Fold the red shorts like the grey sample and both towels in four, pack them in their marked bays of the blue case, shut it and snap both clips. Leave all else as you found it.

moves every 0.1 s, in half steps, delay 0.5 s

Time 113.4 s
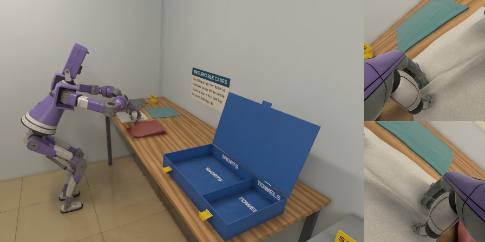C521 R404691740501600500585499552039t515520624i521574625m504574625r487575621e378642651 L381692781500600500411500454021t516467622i521432624m504429624r487431622e291647803

Rt501515496i500491498m500495499r500499500 Lt500509501i500495501
Rt500504500i500496500r500498500 Lt500507501i500495501m500497501
R500506500t499496502i500500501m500499501r500496500 L498508500t500506501
Rt499493503i500502501 Lt500505501i500495501
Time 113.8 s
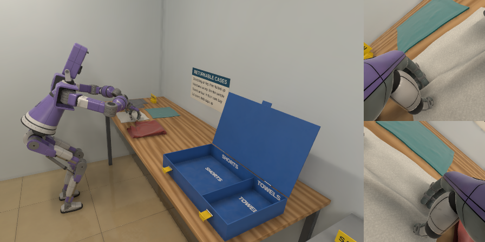C521 R404691740500600500585500552037t515522624i521574625m504574625r487571621e378642651 L381692781500600500411500453025t515471623i521432625m504429625r487432622e291647803

R500508498i500502501m500499501r500496500
Rt500495502 Li501496500m501498500
Rt500496501i500502501r500499500 L500508502t500497500i500502500m501500500r500505500
Rt500493501i500503501m500501501r500503500 Lt500491498i500505499m500502499r500507500
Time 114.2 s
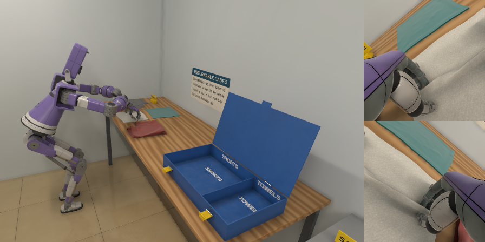C521 R404692740501600500585499552014t516538621i521565624m504568624r487568621e378642651 L381691780500600500411500454034t515478624i521429625m504429625r487427622e291647803

Rt499491501i500505501m500503501r500506500 Lt501487498i500508499m500504500
Rt499490502r500507500 Lt501487497i500508498m500504499
Rt500491501i500505501m500503501 L500506500i500505499m500503500r500502500
Rt500492501i500505501m500504501r500502500 Lt500498500r500502500
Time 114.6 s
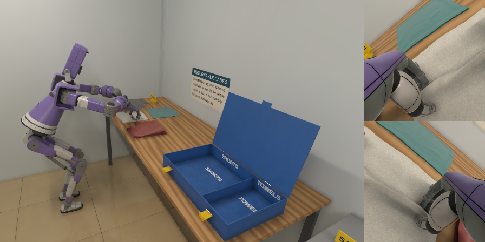C521 R404691740501600500585499552018t516534623i521565624m504568624r487564621e378642651 L381691780500600500411500454038t515480625i521427625m504427625r487427622e291647803

R500508500t500495501i501502501m500501501r500498500 L500506500r500502500
Rt500498501m500501501r500498500 L500508500r500502500
Rt501505500i500498500m500499500r500494500 Lt500502501i500500501m500501501r500502500
Rt501510498i500495499m500498499r500495500 Lt499503501
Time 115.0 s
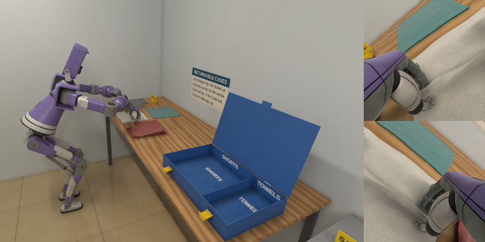C521 R404691740501600500585499552025t515528624i521568625m504568625r487570621e378642651 L381692781500600500411500454020t516468623i521434624m504431624r487434622e291647803

R500508498t501516496i499492498m500496499r500495500 Lt500499500i500502500m500502500r500502500
Rt501516496i500491498m500495499 Lt500498500i500503500m500502500
Rt502519494i499489497m500494499r500498500 Lt500493498i500505499m500504499r500502500
R500506500i500491497m500494499r500498500 Lt501490497i500506498m500504499
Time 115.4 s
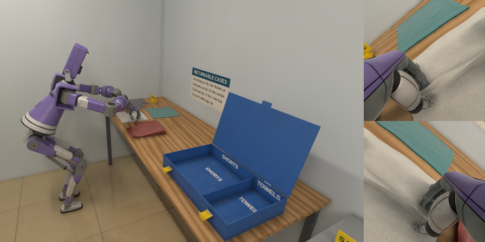C521 R404691740501600500585499552030t515524624i521569625m504569625r487569621e378642651 L381692781500600500411500453018t516467623i521435624m504432624r487436622e291647803

Rt501508497i500494498r500497500 Li500506499r500502500
R502508500t500504499i500495499m500497500r500497500 Lt500497499i500503499m500502500
Rt500500501i500497500m500499500r500497500 Lt500500501i500502500
Rt499498502i500499501m500500501 Lt500501501i500501500m500500501r500501500
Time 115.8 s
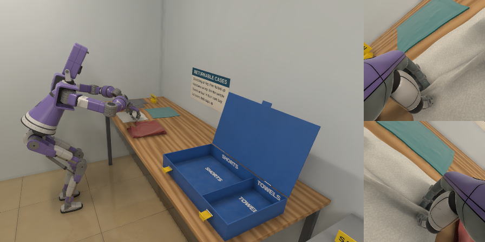C521 R404692740501600500585500552008t516540621i521561624m504565624r487564621e378642651 L381692781500600500411500453017t516467623i521437625m504434624r487438622e291647803

R500508498t499499501i500499500m500499501r500498500 L498508500t500497499i499503499m500501500
Rt500499500i500499500 Lt500495498i499505499m500502500r500502500
Rt500504499i500496499m500497500r500498500 Lt501488496i499509498m500504499
Lt501486495i500510497m500505499
Rt501512496i500492498m500496499 Lt502481492i500513495m500506498
Rt502517493i499489496m500494498r500499500 Lt502480491i499514495m500506498r500501500
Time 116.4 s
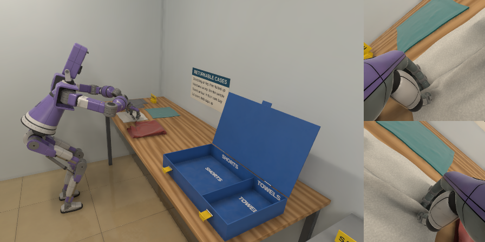C521 R404692740501600500585499552005t516540622i521560624m504562624r487559621e378642651 L381692780500600500411500454007t516461622i521440624m504438624r487441622e291648803

Rt502521490i499486495m500493497 Lt502479490i499515494m500506498r500502500
Rt502522489i499485494m500492497r500499500
R500508498 Lt503479490
Rr500499500 Li499516494m500506498r500501500
Rt502522489m501492497 Lt503478490
Ri499484494r500499500
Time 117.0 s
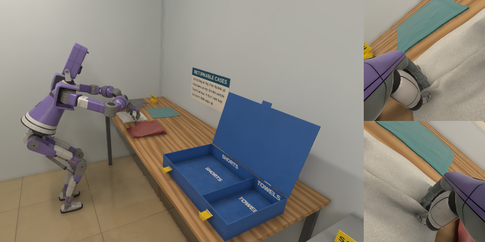C521 R404692740501600500585499552003t516541622i521559624m504560624r487557621e378642651 L381692780501600500411500454002t516459622i521441624m504441623r488443622e291648803

Li499517494m501506498r500501500
Lm501507498
Rt502523489 Lr500501500
Rr500499500 Lt503477489i500517493r500501500
Lt503476489i500518493m500507497r500501500
Rm500492497 Lr500501500
Lr500501500
R500498498 L498498502r500501500
R500478498500502502500 L498478502t503475488r500501500
R502458500500502502500m501492497 L500458502m501508497
R502448500i499483494m501492497 L500448502502498500500r500501500
R502448502 L500448502i499519493
R504450502t503524489r500499500 L502450502
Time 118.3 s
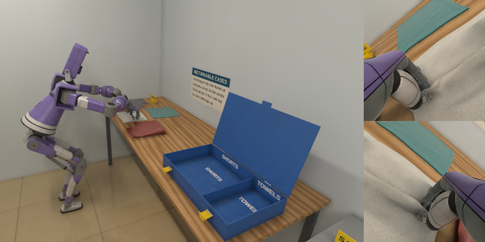C521 R404691740501600500585499553002t516542622i521559625m504559624r487554621e378642651 L381691780501600500411500454001t516459622i521442625m504443624r488446622e291648803

R506450501t503525488m501492496 L504450502r500501500
R506450501502500498500i501483493e504472502 L506452503502500498500t503474488i499519492m500508497
R510450505503500494500m500491496r500499500 L511450507504500496500e504472504
R517448509503500492500i500482493 L515448511503500494500t503473487m500508496r500501500e508470501
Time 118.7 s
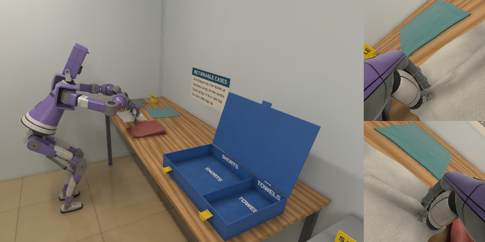C521 R404684740500600500586500552002t516542622i520559625m504558625r487554621e379639651 L381684781500600500412500453001t516459623i521442625m504443625r487447622e292645804

R521454510503500492500 L519452512503500492500i499520492
R525458512503500494500 L523458514505500492500m501509496
R529464514505500492500 L527464516505500492500
R529472516507500487500 L528472518507500489500r500501500
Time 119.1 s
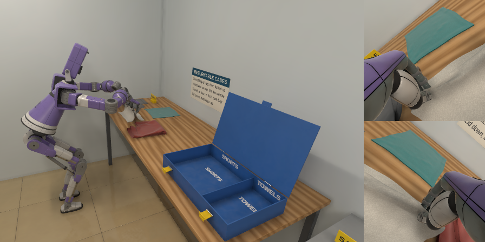C521 R405674740500600501586500552002t516541623i520558625m504558625r487553621e379634651 L382674781501600501412501453001t516459623i521443626m504444625r487448622e294640804

R532478517509502485500 L532476519509500485500t502472487
R534480519509500483500 L534482521509500483500
R540484521511500483500t503525488 L538486523510500481500i498520491
R544490524510500481500 L542490527510500481500i498521491m500510495r500501500
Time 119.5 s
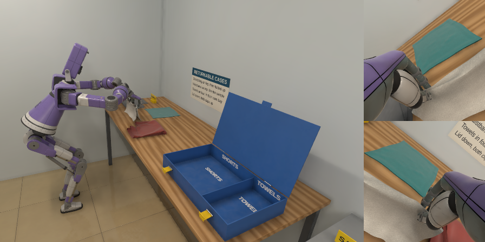C521 R409664743506600503585493552002t516541623i521558625m503557625r487553621e380630653 L386664784506600504412508453001t516459623i521443626m504444625r487449622e296635804

R536494519509500485500 L536494521509500485500
R519500508 L517498513
Li500522491
Rr500499500
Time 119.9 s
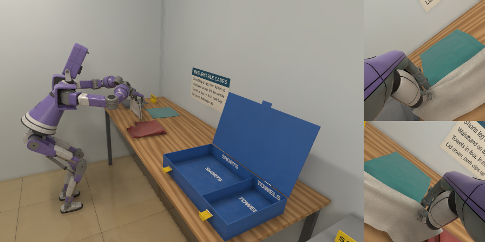C521 R416658746516598509584482551002t516541623i521559625m503558625r487553621e380629655 L393658788516598509413518454001t517459623i522442626m504444625r487450622e297634803

hold
L500502500t501472486
R500500500
hold
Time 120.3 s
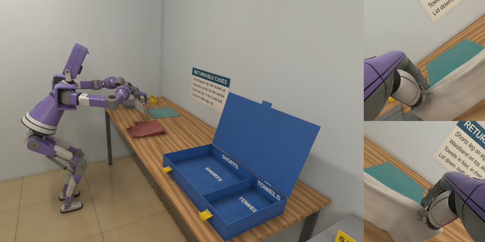C521 R424656751524596514582472550001t516542622i521559626m503558625r487553621e380630657 L400656792525596515415529455000t515458623i519442626m504444625r487451622e299635802

hold
hold
hold
hold
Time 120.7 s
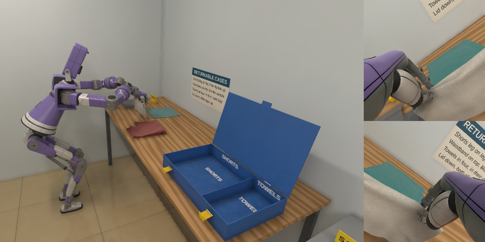C521 R424657750525596514582471550001t516542622i521559626m503558625r487552621e380630657 L400656792525596515415529455000t519459624i526443626m504446625r487451622e299635802

hold
hold
hold
hold
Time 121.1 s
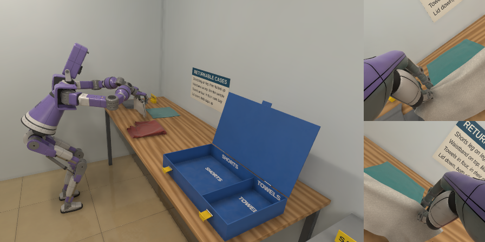C521 R424657750525596514582471550001t516542622i520559626m503558625r487552621e380630657 L400657792525596515415529455000t519459624i526443626m504446625r487451622e299635802

hold
hold
hold
hold
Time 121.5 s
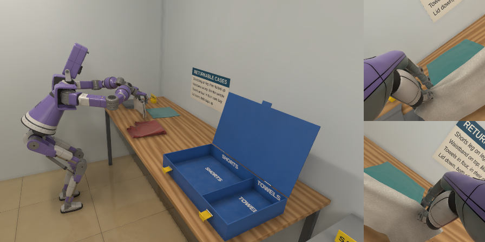C521 R424656750525596514582471550001t516542622i520559626m503558625r487552621e380630657 L400657792525596515415529455000t519459624i526443626m504446625r487451622e299635802

hold
hold
hold
hold
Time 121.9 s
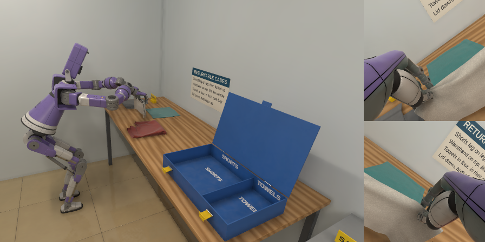C521 R424657750525596514582471550001t516542622i520559626m503558625r487552621e380630657 L400657792525596515415529455000t519459624i526443626m504446625r487451622e299635802

hold
hold
hold
hold
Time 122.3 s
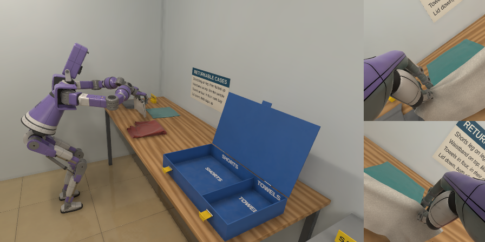C521 R424657750525596514582471550001t516542622i520559626m503558625r487552621e380630657 L400657792525596515415529455000t519459624i526443626m504446625r487451622e299635802

hold
hold
hold
hold
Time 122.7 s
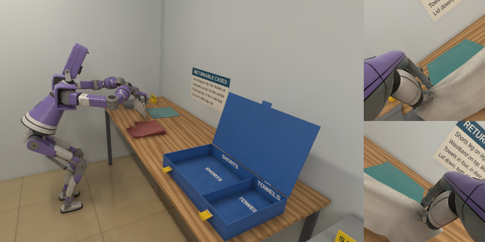C521 R424657750525596514582471550001t516542622i520559626m503558625r487552621e380630657 L400657792525596515415529455000t519459624i526443626m504446625r487451622e299635802

hold
hold
hold
hold
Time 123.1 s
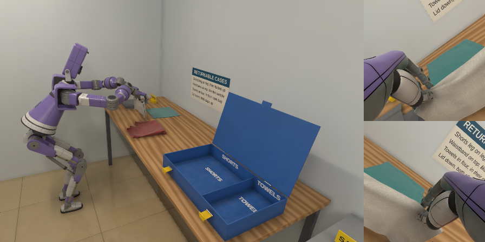C521 R424657750525596514582471550001t516542622i520559626m503558625r487552621e380630657 L400657792525596515415529455000t519459624i526443626m504446625r487451622e299635802

R496518498502500496500e500504494 L498518496502500496500e492504505
R492534497503500494500e499514488 L494534495503500494500
R488542495503500492500 L489542493503500494500
R485538493505500492500 L487538491503500492500
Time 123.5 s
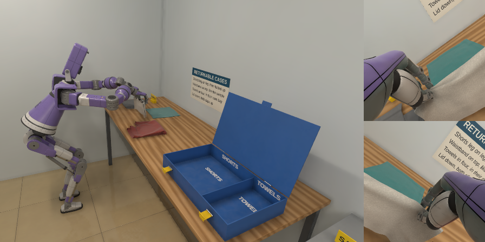C521 R424657750525596514582471550001t516542622i520559626m503558625r487552621e380630657 L400657792525596515415529455000t519459624i526443626m504446625r487451622e299635802

R481534492505500490500 L483534489505500490500
R477532488507500487500 L477532486507500487500
R473530484507500485500 L471530484507500487500
R468528483507500487500 L468528483507500487500
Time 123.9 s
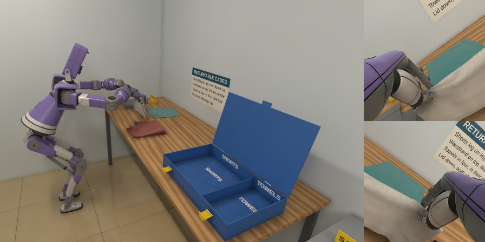C521 R423661750528595516581468549001t516542622i520559626m503558625r487552621e380632656 L399661791528595516416532456000t519459624i526443626m504446625r487451622e297636803

R468526483507502487500 L468528483507500487500
R468528483507500487500e492522477 L470528482507500487500
R470528482507500489500 L473528484507500487500
R471528484507500489500 L470528482507500489500
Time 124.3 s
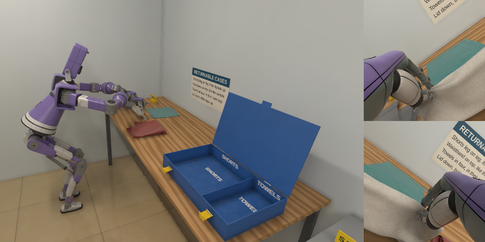C521 R419668748536591520578459548001t516542622i520559626m503558625r487552621e379638651 L396668789535591520419541457000t519459624i526443626m504446625r487451622e293642804

R473528484505500490500 L471528484505500492500e478520502
R471528484505500490500i499480492m502490496 L471528484505500490500e478518502
R470526482505500490500 L471526484505500490500
R470526482505500492500t503524488 L470526482505500492500
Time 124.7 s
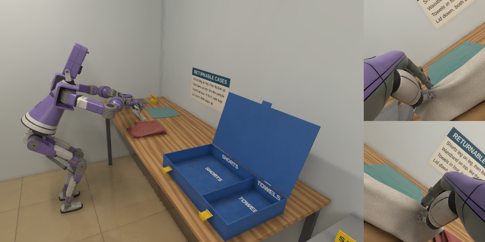C521 R412673744544586525574450545001t516543622i520559626m503558625r487552621e377643646 L389673785544586525424550459000t519458623i526443627m504446625r487451622e287649805

R470526482505500494500 L470526482505500494500
R470524482503500494500 L470526482503500494500
R471524484501500494500e491514491 L471524484503500494500
R471524484501500494500e491514491 L471522484503500494500
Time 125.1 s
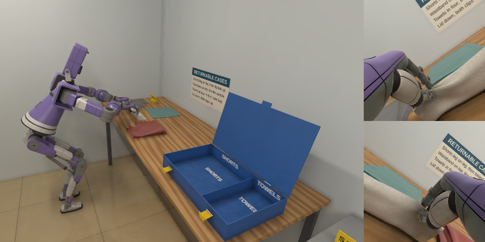C521 R406679741550582528570442542001t516543622i519560626m504558625r487552621e375649642 L383679782550582528428558462000t519458623i526443627m504446625r487451622e281654806

R470522482503500494500e489516489 L468522483504500496500
R470522482504500496500e489518489 L470522482502500496500
R483512489 L483512489
R494506497 L494506497
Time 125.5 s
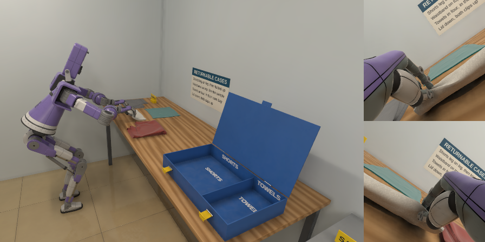C521 R400684738555578531566437541001t516543622i518559626m505558626r487552621e372654638 L377684778555578531431563464000t520458623i526443627m504446625r487451622e277659805

hold
hold
hold
Rt502517493i502484494m500493497r500502500 L502500500502500500500t498480491i494517493m501505497r500498500
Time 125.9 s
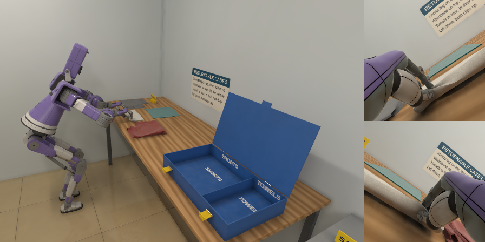C521 R394688734557575533564434539001t516543622i518560626m505558626r487552621e370657636 L371689775557575532433566465000t520458623i526443627m504446625r487451622e273663804

Rt500503499i502493497m500497498r500505500 Lt497495498i495508497m500500499r500493500
Rt499493502i502499500m500501500r500508500 L500498498t496504501i496502499m500497501r500493500
R498498500t498490502i500501499m500503499r500508500 Lt496510501i497497498m500493501r500493499
Rt498491502m500502500r500504500 Lt497507501i498501498m500497501r500496500
Rt499490501i500504500m500504500r500504500 L498500500t498510500i498494498m500493500r500493500
R498500500t500497500i500502500m500502500r500502500 L498498498t499503500i499498500m500498500r500496500
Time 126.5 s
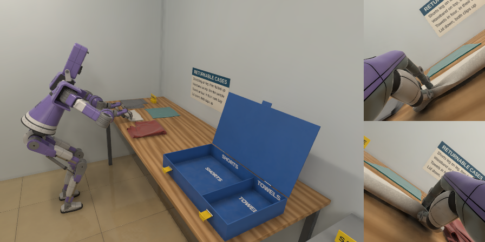C521 R394689734557575533564434539002t516542622i520560626m504558626r487553621e370657636 L371689775557575533433566465000t519458623i525442627m504446625r487450622e272663804

R496498498t500497500i500504501m500504500r500505500 L498498498t500505500i500494501m500495500r500493500
Rt500500499i500502500m500502500r500502500 L498498498t501501500i501497501m500498500r500496500
R496498496t500497500i500505500m500504500r500505500 L496498498t501504500i501495500m500495500r500494500
R492498495498500502500t500499500i500502500m500501500r500501500 L492498497500500502500t500501500i500498500m500498500r500498500
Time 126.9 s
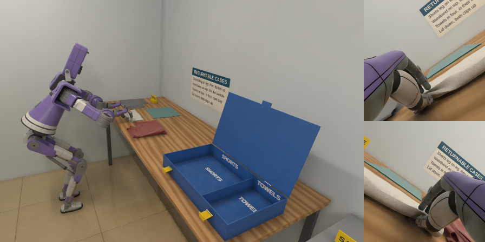C521 R394688734557575533564434539013t515533625i521560625m504561625r487561621e370657636 L371688775557575533433566466010t515466625i521441625m504441626r487442621e273663804

R483498491t500495500i500505500m500505500r500505500 L483498491498500504500t500505500i500495500m500495500r500496500
R477496488498500502500t500498500i500502500m500502500r500502500 L477496486t500502500i500498500m500498500r500499500e496496502
R470496482496500504500t500495500i500505500m500505500r500505500 L470496482498498504500t500506500i500495500m500495500r500495500e496496504
R470496482 L470496482t500504500
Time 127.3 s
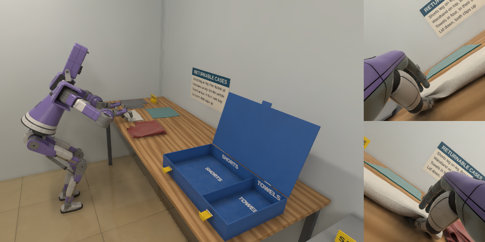C521 R393688734557575533564434539020t515529624i521564626m504564625r487565621e370658636 L370688774557575533433566466019t515471624i521436625m504436626r487435621e272664804

R481498490 L481498490498500502500
R494500497
L500500500
L500500500
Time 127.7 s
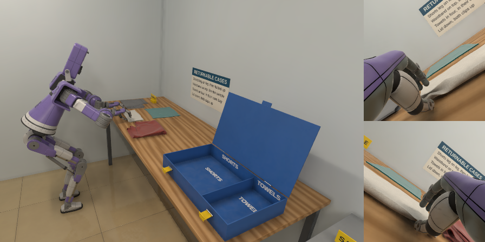C521 R389687732556576532565435540028t514526624i521568626m504568625r487569621e369658634 L366687772556576532432564465027t515474624i521432625m504432626r487432621e272663804

R500498500498500502500t501498500i500501500m500502500r500502500 L500498500500500502500t500502500i500498500m500498500r500499500
R502486502495500510500i500502500 L502486502495500508500
R504472502492500519500i500501500 L504472502489500517500r500498500
R506466503488500521500t500497500i500502500m500502500r500502500e519462508 L506464503488500521500t500502500i500498500m500498500r500498500
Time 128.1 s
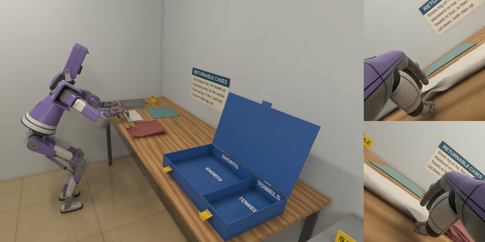C521 R386687730555577531566437541033t514523624i521571626m504571625r487572621e369658633 L363687770555578532431563464034t515478624i521429625m504429626r487428621e271663805

R506466503488500521500t500498500e519460514 L506466503488500523500t500502500i500498500r500497500
R508470505488500523500t500497500i500503500m500503500r500503500 L508470505488500523500t500503500i500498500m500498500r500497500
R510472505486500523500m500502500r500502500 L511472507488502523500i500498500m500498500
R513472507486500523500t500497500i500503500m500503500r500503500 L511474507488502521500t501503500i500497500m500497500r500498500
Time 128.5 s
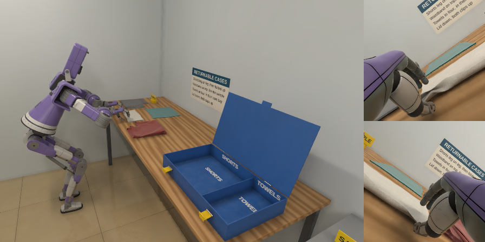C521 R386685730551581529569441542036t515521624i521573626m504573625r487573621e369657633 L363685770551580530429559462037t515479624i521427625m504427626r487427621e271662805

R513476509488500523500t500498500m500501500r500501500 L513476509488500521500i500498500
R519478510490500521500t500497500i500503500m500503500r500503500 L519476512488500521500t500503500i500497500m500497500r500497500
R527480516490500519500i500502500m500502500r500502500 L529478516488500519500t500502500e528468502
R542480523490500519500t500497500i500503500m500503500r500503500 L542480525490500519500t500503500i500497500m500498500r500497500
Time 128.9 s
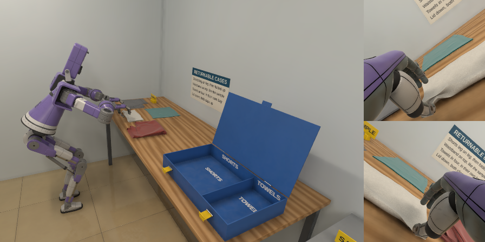C521 R387679730537590521577457547041t515519624i521575626m504575626r487576621e373649635 L364679771537590522420543458041t514482624i521425625m504425626r487424622e276656807

R555480532490500519500e513472535 L555480534490500519500m500498500
R567482539489500517500t500497500i500503500m500503500r500503500e512472545 L568482543489500517500t500503500i500498500m500498500r500498500
R576484542491500517500m500502500e510474551 L576486548491500517500i500498500m500498500r500498500
R584486547491500517500t500497500i500503500m500503500r500503500 L587486553491500517500t500503500i500498500m500497500r500497500
